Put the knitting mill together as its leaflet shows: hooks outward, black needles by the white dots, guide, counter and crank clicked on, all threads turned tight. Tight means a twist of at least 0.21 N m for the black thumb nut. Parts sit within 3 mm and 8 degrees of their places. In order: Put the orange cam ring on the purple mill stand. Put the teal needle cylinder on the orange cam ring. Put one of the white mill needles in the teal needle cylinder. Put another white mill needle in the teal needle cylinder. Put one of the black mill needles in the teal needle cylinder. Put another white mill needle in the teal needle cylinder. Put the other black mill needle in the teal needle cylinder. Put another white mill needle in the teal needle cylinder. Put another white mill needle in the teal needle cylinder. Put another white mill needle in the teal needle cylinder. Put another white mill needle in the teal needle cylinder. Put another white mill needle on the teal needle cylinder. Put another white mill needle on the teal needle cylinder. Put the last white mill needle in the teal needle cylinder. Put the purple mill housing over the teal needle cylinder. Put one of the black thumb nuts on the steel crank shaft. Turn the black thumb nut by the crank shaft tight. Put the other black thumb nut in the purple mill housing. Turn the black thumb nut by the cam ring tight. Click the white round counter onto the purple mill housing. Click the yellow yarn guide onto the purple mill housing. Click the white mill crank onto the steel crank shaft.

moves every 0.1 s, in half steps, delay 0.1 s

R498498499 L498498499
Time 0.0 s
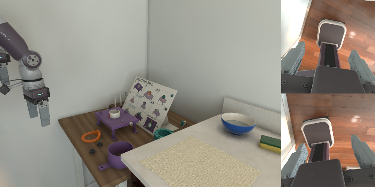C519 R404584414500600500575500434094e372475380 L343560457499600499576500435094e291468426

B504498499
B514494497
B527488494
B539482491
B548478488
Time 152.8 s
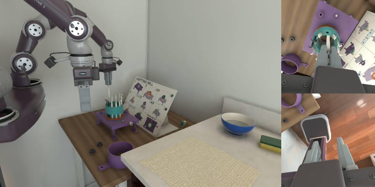C519 R457559387500600500527500404037e399464381 L450584528500600500564500577007e406481499

L496510498
R496498498
hold
L498498499500498500500
L498502499
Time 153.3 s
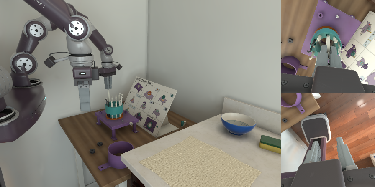C519 R456559387500600500527500404037e399464381 L450588528500600500564500577007e407483500

L497508496500496500500
L496518495500494500500
L496528498
L498544499
L498558499
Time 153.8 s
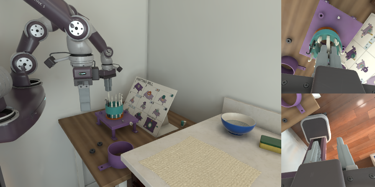C519 R457559387500600500527500404037e399464381 L450592527500600500561500579007e409485500

L498562499
L498554499
L498538499
L498522499
L498510499
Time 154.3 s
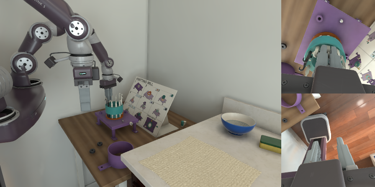C519 R457559387500600500527500404037e398464381 L450607527500600500561500579007e414493504

hold
hold
hold
L498502499498500499510
L498502499498500499505
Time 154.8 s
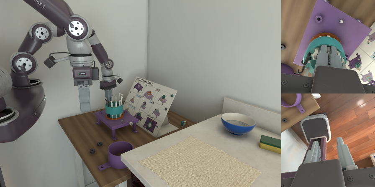C519 R457559387500600500527500404037e399464381 L449608527500600500561500579007e415494504

hold
L498500499
L498488499
L497470496
L498452483502508501500
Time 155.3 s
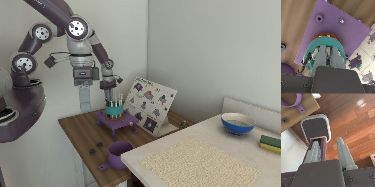C519 R457559387499600500527500404037e399464381 L450607527500600499561500579012e414494504

L500446457502518501500
L502454427501530503500
L502468397503542504500
L504480380503550504500
L504488376503552504500
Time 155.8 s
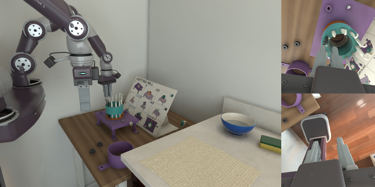C519 R456559387500600500527500404037e399464381 L450596513499600502577499564012e411484493

L503492375501552503500
L504494373502554501500
L505498374502554501500
L504502373502554501500
L503514378502556501500
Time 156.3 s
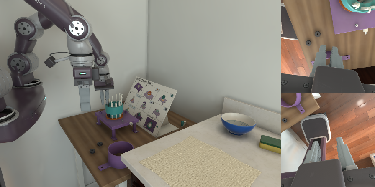C519 R457559387499600500527500404037e399464381 L452594480499600506598500520012e411481473

L505532383502556501500
L504554394502556501500
L505574405501556498500
L504590416501556498500
L504598423501556498500
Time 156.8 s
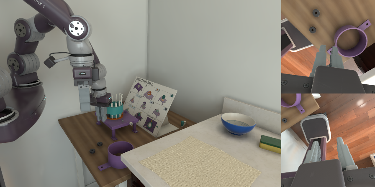C519 R457559387500600500527500404037e399464381 L454605450503599510595501469012e416489455

L504602428502554496500
L503604429500554496500
L501594433500550496500
L502578445500542496500
L499554463499528497500
